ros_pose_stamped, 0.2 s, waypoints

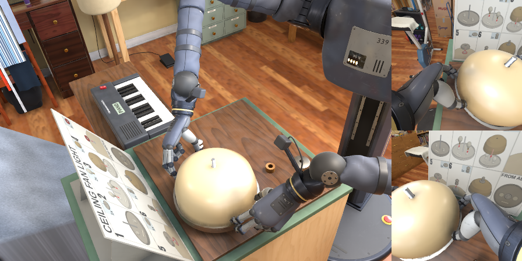R 608 -227 68, 4 58 -81, 98 -18 -8, 70, tips 2 8 123, 18 98 124, 6 88 125, -10 41 61, -21 40 55. L 623 -26 65, -5 -62 -78, -100 -2 8, 69, tips 14 -5 125, 24 -89 126, 6 -89 125, -10 -40 66, -21 -39 60. Camera 1018 266 778, -49 -55 -67, -68 73 -9
right_pose: {position: {x: 0.6083, y: -0.2274, z: 0.0684}, orientation: {x: -0.738, y: -0.601, z: -0.209, w: 0.224}}
right_gripper: {position: 0.0698}
right_thumb: {thumb_x: 0.0018, thumb_y: 0.0083, thumb_z: 0.1226}
right_index: {index_x: 0.0180, index_y: 0.0981, index_z: 0.1237}
right_middle: {middle_x: 0.0055, middle_y: 0.0882, middle_z: 0.1250}
right_ring: {ring_x: -0.0097, ring_y: 0.0410, ring_z: 0.0608}
right_little: {little_x: -0.0209, little_y: 0.0395, little_z: 0.0554}
left_pose: {position: {x: 0.6234, y: -0.0264, z: 0.0650}, orientation: {x: 0.684, y: -0.651, z: 0.205, w: 0.257}}
left_gripper: {position: 0.0693}
left_thumb: {thumb_x: 0.0142, thumb_y: -0.0046, thumb_z: 0.1247}
left_index: {index_x: 0.0235, index_y: -0.0887, index_z: 0.1258}
left_middle: {middle_x: 0.0063, middle_y: -0.0891, middle_z: 0.1255}
left_ring: {ring_x: -0.0099, ring_y: -0.0402, ring_z: 0.0660}
left_little: {little_x: -0.0213, little_y: -0.0394, little_z: 0.0599}

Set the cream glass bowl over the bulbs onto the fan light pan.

right_pose: {position: {x: 0.6080, y: -0.2136, z: 0.0699}, orientation: {x: -0.728, y: -0.609, z: -0.216, w: 0.230}}
right_gripper: {position: 0.0665}
right_thumb: {thumb_x: 0.0147, thumb_y: 0.0063, thumb_z: 0.1246}
right_index: {index_x: 0.0238, index_y: 0.0879, index_z: 0.1256}
right_middle: {middle_x: 0.0063, middle_y: 0.0879, middle_z: 0.1250}
right_ring: {ring_x: -0.0101, ring_y: 0.0410, ring_z: 0.0622}
right_little: {little_x: -0.0211, little_y: 0.0396, little_z: 0.0575}
left_pose: {position: {x: 0.6193, y: -0.0405, z: 0.0650}, orientation: {x: 0.679, y: -0.652, z: 0.211, w: 0.263}}
left_gripper: {position: 0.0549}
left_thumb: {thumb_x: 0.0317, thumb_y: -0.0233, thumb_z: 0.1236}
left_index: {index_x: 0.0260, index_y: -0.0724, index_z: 0.1247}
left_little: {little_x: -0.0210, little_y: -0.0395, little_z: 0.0600}
